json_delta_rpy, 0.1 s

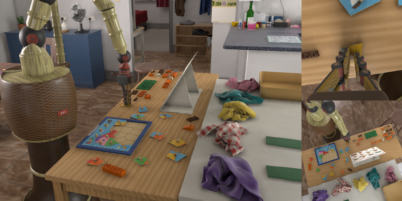R 284 397 29, 0 -1 -100, 24 -97 0, 10. Base. Camera 1470 -808 725, -59 71 -38, 78 63 -3

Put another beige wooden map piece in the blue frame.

{"arm": {"position": {"x": 0.7, "y": 0.3, "z": 11.4}, "grip": 0.00}}
